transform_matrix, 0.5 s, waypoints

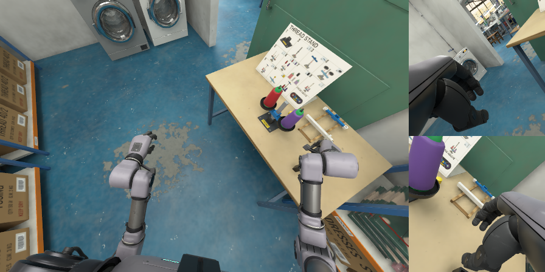R 468 -435 146, 8 -4 -100, 77 -63 8, 50, tips 15 15 124, 23 79 125, 5 80 125, -11 40 66, -27 38 59. L 409 291 120, 43 6 -90, -90 -4 -43, 25, tips 15 -27 124, 22 -67 125, 5 -67 125, -11 -40 66, -27 -38 59. Base. Head 9 67. Camera 218 9 739, 39 6 -92, 16 -99 0
right matrix: 0.634 0.769 0.075 0.468 0.773 -0.633 -0.042 -0.435 0.016 0.084 -0.996 0.146; gripper: 0.050; thumb: 0.015 0.015 0.124; index: 0.023 0.079 0.125; middle: 0.005 0.080 0.125; ring: -0.011 0.040 0.066; little: -0.027 0.038 0.059
left matrix: 0.062 -0.903 0.426 0.409 -0.998 -0.042 0.056 0.291 -0.032 -0.428 -0.903 0.120; gripper: 0.025; thumb: 0.015 -0.027 0.124; index: 0.022 -0.067 0.125; middle: 0.005 -0.067 0.125; ring: -0.011 -0.040 0.066; little: -0.027 -0.038 0.059
base: 0.000 0.000 0.000
head: 0.160 1.163

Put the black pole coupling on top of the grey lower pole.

right matrix: 0.680 0.733 0.003 0.423 0.733 -0.680 0.001 -0.449 0.003 0.002 -1.000 0.088; thumb: 0.015 0.014 0.124; index: 0.024 0.080 0.125; middle: 0.005 0.079 0.125; ring: -0.012 0.040 0.066; little: -0.027 0.038 0.060
left matrix: 0.063 -0.903 0.426 0.409 -0.997 -0.042 0.057 0.291 -0.033 -0.428 -0.903 0.120; gripper: 0.024; ring: -0.012 -0.041 0.066
